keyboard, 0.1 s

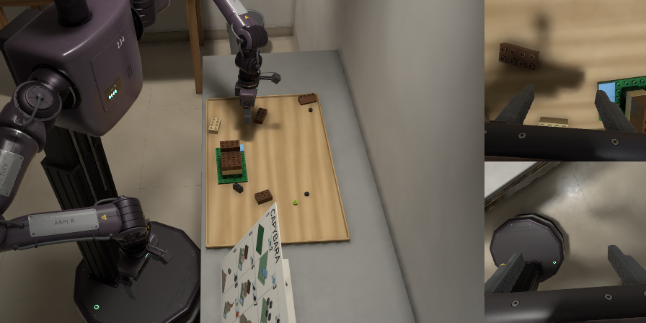R -279 1173 701, 0 100 0, -37 0 -93, 110. L -5 1180 1325, 0 100 -1, -14 -1 -99, 80. Base. Camera 1286, -2 73 68, 100 3 0

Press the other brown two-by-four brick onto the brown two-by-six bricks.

L> d8 f9 w17 e2
